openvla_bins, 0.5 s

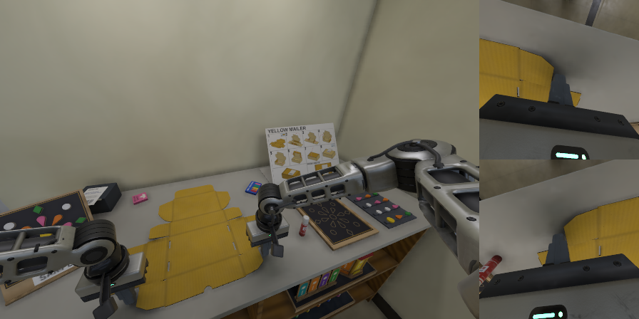R 78 281 493, 1 88 47, -95 15 -27, 0. L -268 337 391, -1 89 46, -95 14 -28, 0. Base. Camera 1285, 0 -88 -47

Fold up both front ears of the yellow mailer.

126 134 131 127 126 129 0 131 134 132 128 130 125 0 128 128 128
